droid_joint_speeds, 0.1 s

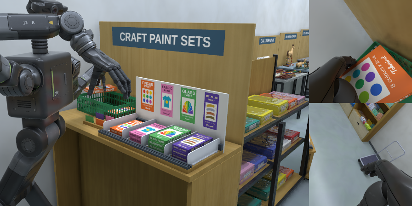R joints 3 122 18 119 106 -61 40, 381 -325 405, 0 0 -100, 100 0 0, 96, tips 15 -12 123, 21 106 124, 4 106 125, -13 107 122, -28 104 102. L joints -29 46 81 87 6 -106 60, -15 795 159, 1 0 -100, 67 -74 1, 96, tips 15 17 120, 21 -113 119, 4 -113 121, -12 -112 118, -28 -106 101. Torso joints 381. Base. Camera 639 -1174 613, -13 96 -26, 99 14 2

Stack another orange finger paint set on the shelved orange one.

[0.00, 0.01, 0.00, 0.00, 0.00, 0.00, 0.00, 0.00, 0.000, 0.000, 0.000, 0.000, 0.000, 0.000, 0.000, 0.000, 0.000, 0.000, 0.000, 0.000, 0.000, 0.000, 0.000, -0.11, -0.45, 0.05, 0.87, 0.50, 0.23, -0.78, 0.00, 0.004, 0.011, -0.011, 0.000, 0.000, 0.000, 0.000, 0.000, 0.000, 0.000, 0.000, 0.000, -0.012, 0.008, -0.006, 0.000, 0.000, 0.000, 0.00]
